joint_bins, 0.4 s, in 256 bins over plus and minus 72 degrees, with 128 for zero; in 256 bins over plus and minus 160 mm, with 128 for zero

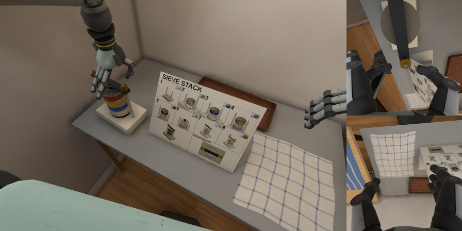R joints 157 52 -130 125 -84 39 75, 403 -298 394, 1 0 -100, 24 97 0, 112, tips 0 -65 145, 23 64 147, 0 64 147, -23 64 147. L joints 130 45 -133 98 -72 25 -75, 545 330 270, 0 -1 -100, 84 -54 1, 49, tips 0 35 129, 23 -97 134, 0 -33 131, -23 -100 132. Torso joints 750. Base. Camera 127 18 689, 59 14 -80, 24 -97 0

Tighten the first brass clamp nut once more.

128 128 128 128 128 128 128 227 128 128 128 128 128 128 128 128 128 128 128 128 126 130 125 106 121 132 137 99 128 128 128 128 125 125 128 128 128 128 129 129 128 128 128 128
